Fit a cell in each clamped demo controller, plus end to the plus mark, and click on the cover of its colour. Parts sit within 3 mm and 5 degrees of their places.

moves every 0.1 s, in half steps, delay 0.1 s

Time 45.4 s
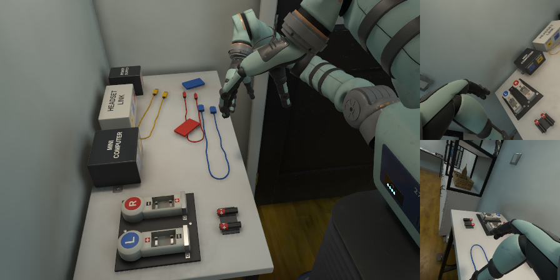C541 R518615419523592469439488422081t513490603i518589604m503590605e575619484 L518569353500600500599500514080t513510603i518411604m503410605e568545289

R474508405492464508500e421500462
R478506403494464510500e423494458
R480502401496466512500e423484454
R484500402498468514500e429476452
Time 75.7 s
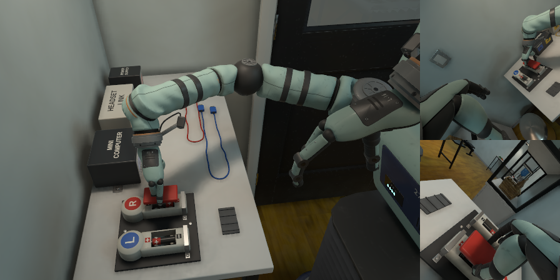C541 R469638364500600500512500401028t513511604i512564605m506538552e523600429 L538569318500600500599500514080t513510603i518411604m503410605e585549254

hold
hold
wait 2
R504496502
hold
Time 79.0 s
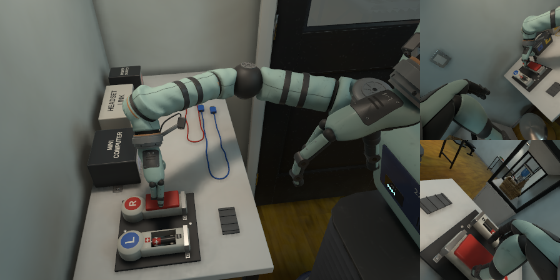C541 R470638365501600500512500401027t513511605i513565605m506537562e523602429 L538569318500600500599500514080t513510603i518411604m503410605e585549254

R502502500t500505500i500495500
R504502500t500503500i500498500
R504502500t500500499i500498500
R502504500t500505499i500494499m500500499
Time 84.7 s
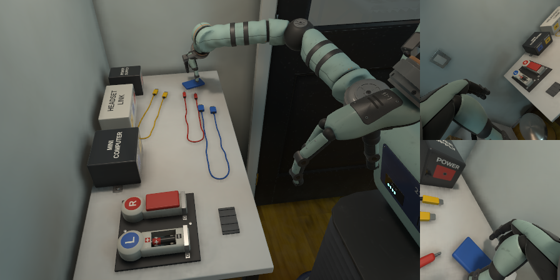C541 R480643511500600500452500588044t513500604i513578605m505537562e566592478 L538569318500600500599500514080t513510603i518411604m503410605e585549254

R504518500500502500500
R504526500t500504500i500494500
R504528500t500504500i500494500
R502520498i500495500
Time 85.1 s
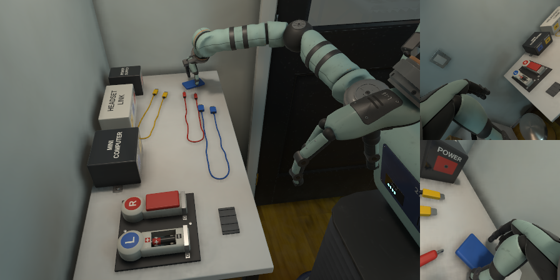C541 R481648511501600500453500588036t513506604i513571605m505537562e566593478 L538569318500600500599500514080t513510603i518411604m503410605e585549254

R502510498t500504500i500495500e492502496
Rt500504500i500495500e492498496
R502496498t500504500i500495500
Rt500501500i500499500
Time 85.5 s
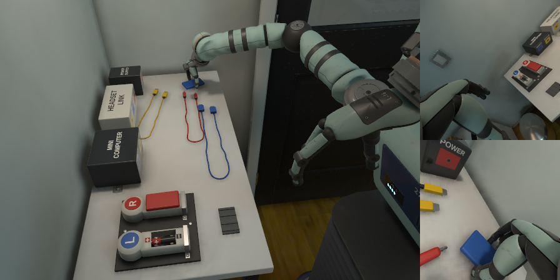C541 R481651511500600500453500588029t513509604i513565605m505537562e565594478 L538569318500600500599500514080t513510603i518411604m503410605e585549254

Rt500505500i500495500m500500499
Rt501510499i501491499m500500497
Rt501512499i501490498
Rt501513499i501488498m500500497
Rm500500497
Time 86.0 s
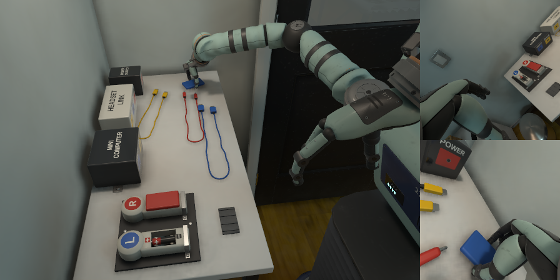C541 R481651511501600500453500588028t513510604i513564605m506537560e565594478 L538569318500600500599500514080t513510603i518411604m503410605e585549254

R502492496
R502476490500496502500m500500497
R503458478500490502500
R501448444500474500500
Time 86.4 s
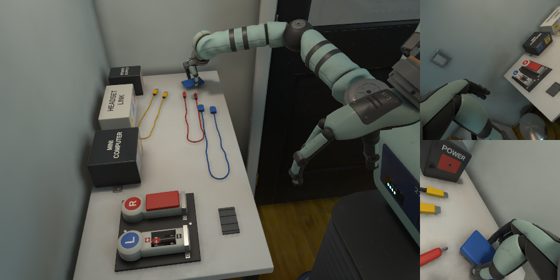C541 R480648510500600500451500587027t513511605i513564605m506537556e566593478 L538569318500600500599500514080t513510603i518411604m503410605e585549254

R498448408500458500500m500500498
R497454390500450500500
R495458384500448500500
R495466384498446500500m500501498
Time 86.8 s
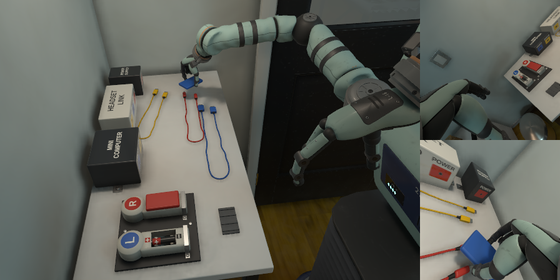C541 R480638490500600501426499568027t513511605i513564605m506537554e572589479 L538569318500600500599500514080t513510603i518411604m503410605e585549254

R497472382498444498500
R497478380498444498500
R495484378498444500500
R495490376498442500500
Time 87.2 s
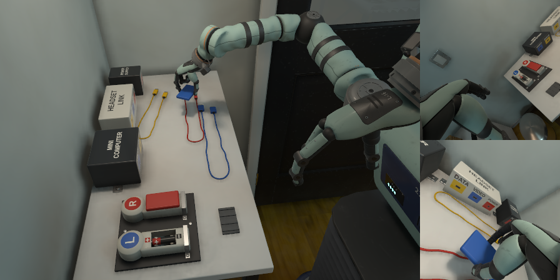C541 R478634465500600501405500532028t513511605i513564605m506538553e573588479 L538569318500600500599500514080t513510603i518411604m503410605e585549254

R497494376498442500500
R497496376496442500500
R495498378496444500500e453502479
R495498378498444500500
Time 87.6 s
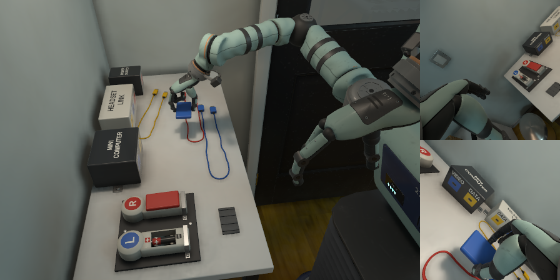C541 R477633439500600500401500490028t513511605i513564605m506538553e567589478 L538569318500600500599500514080t513510603i518411604m503410605e585549254

R495496376498442500500
R497496378498442500500
R497496378498444500500
R495496378496444498500
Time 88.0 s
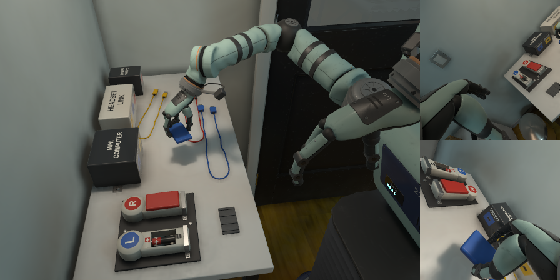C541 R476633412500600500414500449028t513511605i513564605m506538553e555590472 L538569318500600500599500514080t513510603i518411604m503410605e585549254

R495498378496444498500
R497498380498444498500
R497500380498444500500
R497502380498444500500
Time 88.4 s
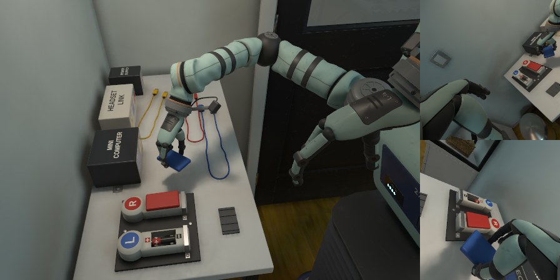C541 R475633386503600499443501418028t513511605i513564605m506538553e540594459 L538569318500600500599500514080t513510603i518411604m503410605e585549254

R497504380498444498500e435520396
R497504380498446500500
R497504382498446504500t499512498
R499504390500448506500
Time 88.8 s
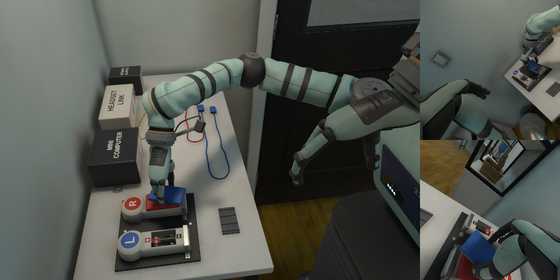C541 R474635359504600500482500402028t513511605i513564605m506538553e526599437 L538569318500600500599500514080t513510603i518411604m503410605e585549254

R498506402500456506500
R500512434500470506500
R503516466500484504500
R502510488t502512499
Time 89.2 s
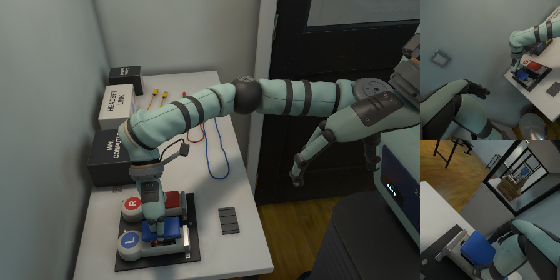C541 R473637341501600500512500401028t511511604i513564605m506538553e520603414 L538569318500600500599500514080t513510603i518411604m503410605e585549254

hold
R502498504498500502500
hold
hold
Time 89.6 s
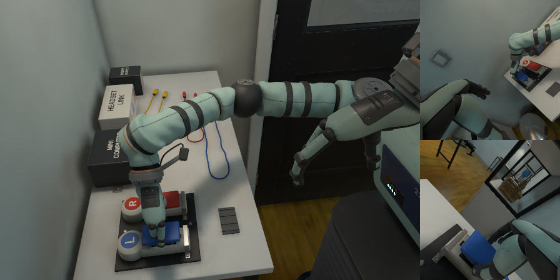C541 R473639340500600500513500401028t512511604i513564605m506538553e520604412 L538569318500600500599500514080t513510603i518411604m503410605e585549254

hold
hold
R504496502
R504496504
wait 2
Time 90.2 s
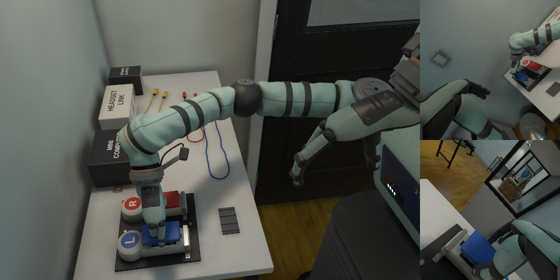C541 R473639341500600500513500401028t512511604i513564605m506538553e520604412 L538569318500600500599500514080t513510603i518411604m503410605e585549254

hold
R504504500
R506512500
R506514502
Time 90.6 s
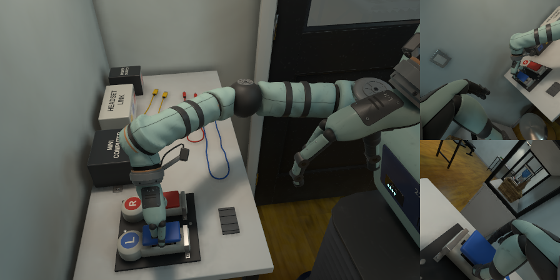C541 R473640341500600500513500401028t512511604i513564605m506538553e520605412 L538569318500600500599500514080t513510603i518411604m503410605e585549254

R504512502
R504508500
R504506500
hold
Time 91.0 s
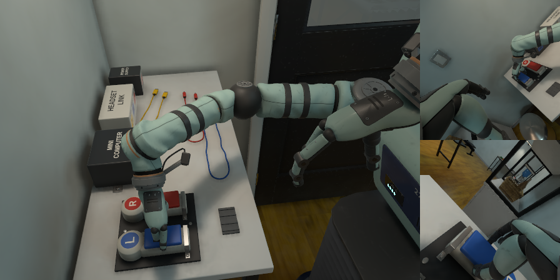C541 R473643341500600500513500401028t512511604i513564605m506538553e520606413 L538569318500600500599500514080t513510603i518411604m503410605e585549254

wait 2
R502498500t501509499i501491499
R502496500t500503500i500497500
Rt500499500i500501500
R502496502t500499500i500501500
R502492502t500498500i500502500
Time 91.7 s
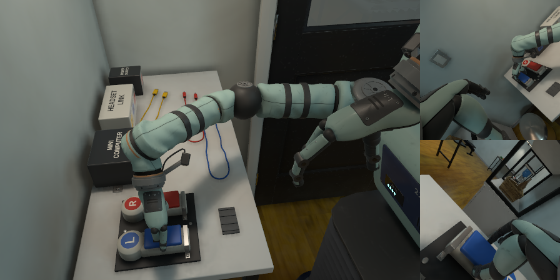C541 R473643341500600500513500401030t512509604i513565605m506538553e520607413 L538569318500600500599500514080t513510603i518411604m503410605e585549254

R502486500t500498500i500502500
R502474502t500496500i500504500
R502466504t500498500i500504500m500499502
R502476502t501500500m500499505
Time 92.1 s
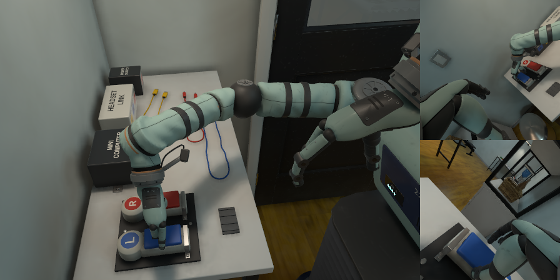C541 R473639341500600500513500401034t512506604i513569605m506538553e520605413 L538569318500600500599500514080t513510603i518411604m503410605e585549254

Rt500501500i500502500m500498506
Rm500499506
Rt500501500m500500505
Rt500503500i500498500m500501504
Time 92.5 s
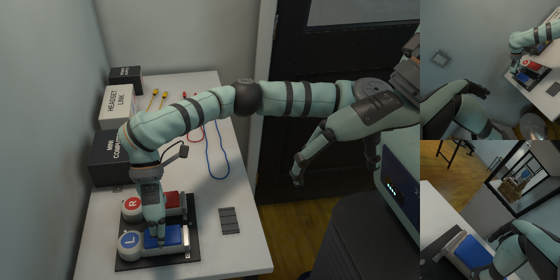C541 R473637341500600500513500401034t513507604i513571606m506536559e520604412 L538569318500600500599500514080t513510603i518411604m503410605e585549254

R504498502t500509500i500492500
Rt500512500i500488500
R502500502t500511500i500489500
R502502502t500502500i500497500
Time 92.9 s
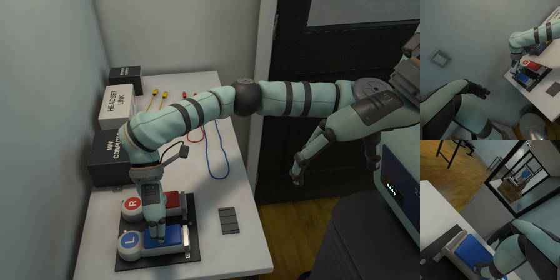C541 R473638341500600500513500401021t513516605i513562606m506537562e520604413 L538569318500600500599500514080t513510603i518411604m503410605e585549254

R504502500t501506499i501493499m500500498
R504502500t500502500i500498500m499500500
R504504500t500501500i500496500
R502506500t500505499i500494498m500500499
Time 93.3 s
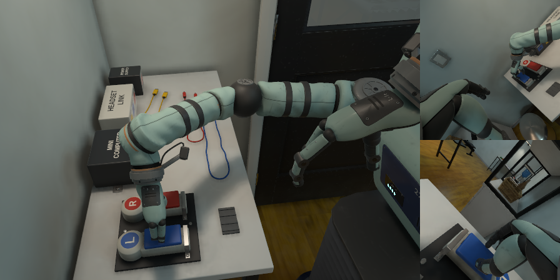C541 R473639341500600500513500401014t513521604i513557605m505537562e520605413 L538569318500600500599500514080t513510603i518411604m503410605e585549254

R502512502t500501500i500499500m500500501
R504518502i500502500
R504520502m500500501
R502524502t500499501i499505501e498508496
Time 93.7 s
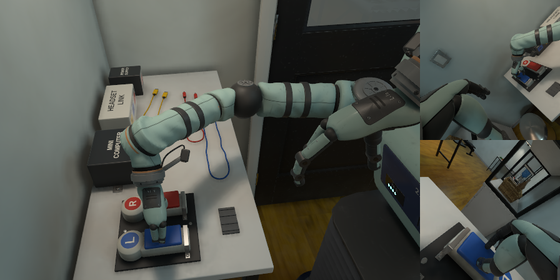C541 R473640341500600499513499401010t512522604i513554605m505537563e520606413 L539569318500600500599500514080t513510603i518411604m503410605e585549254

R500526500
Ri499505501
R498526500502500498500t502498501
Ri499506501
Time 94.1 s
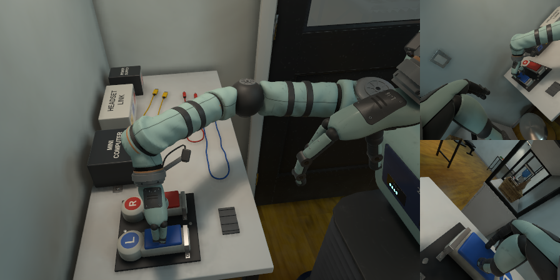C541 R473640341500600500513500401010t511523604i513554604m505537563e520605413 L539569318500600500599500514080t513510603i518411604m503410605e584549254

hold
R500522502t503494502i500511502
R500510502t503487501i500519501
R500490502t503478501i500527500
